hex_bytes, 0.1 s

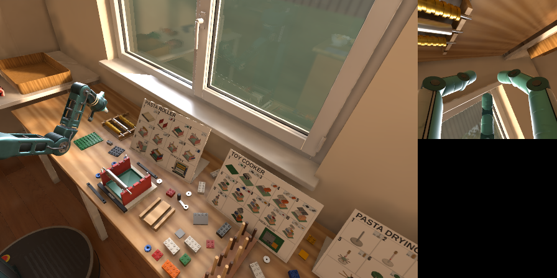R -545 734 1113, -24 52 82, -66 -70 26, 39, tips 0 -29 153, 24 14 152, -23 14 152. Base. Camera 918, 6 64 76, 99 -10 0

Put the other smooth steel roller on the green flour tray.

7F677D82A838957649B598008007F4800800800800800800800800800
